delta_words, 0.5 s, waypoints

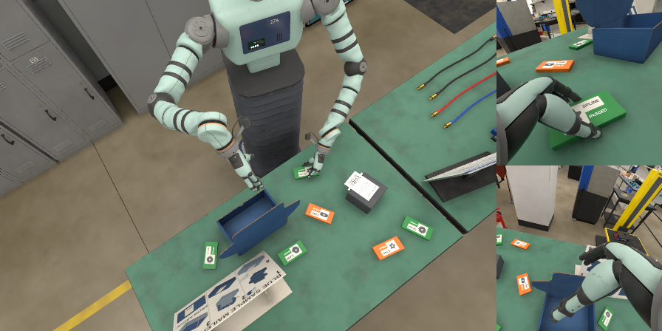R -69 866 401, 39 90 20, 22 13 -97, 81, tips 13 -10 103, 18 89 104, 3 90 105. L 121 1308 593, -57 82 -8, -14 0 99, 32, tips 15 -9 107, 14 -70 108, 5 -37 58. Base. Camera 1320, -10 90 44, 99 11 0

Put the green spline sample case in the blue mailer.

R tipaway 0t500500500i500500500m500500500 L up 10 tipaway 0 close 15t500477497i501523497m500499496
